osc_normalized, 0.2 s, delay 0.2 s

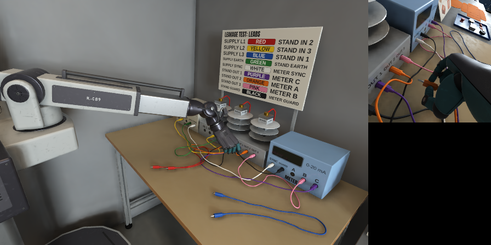R 645 -460 73, 36 5 -93, -21 -97 -13, 0, tips 16 36 104, 20 59 104, 7 32 69, -8 28 64, -17 31 56. Base. Camera -121 -839 557, 70 61 -38, 66 -75 1

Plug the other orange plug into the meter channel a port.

[0.001, -0.003, -0.005, 0.003, -0.001, 0.000, 1.00, 0.000, 0.000, 0.000, 0.000, 0.000, 0.000, 0.000, 0.000, 0.000, 0.000, 0.000, 0.000, 0.000, 0.000, 0.000, -0.063, -0.298, 0.000]
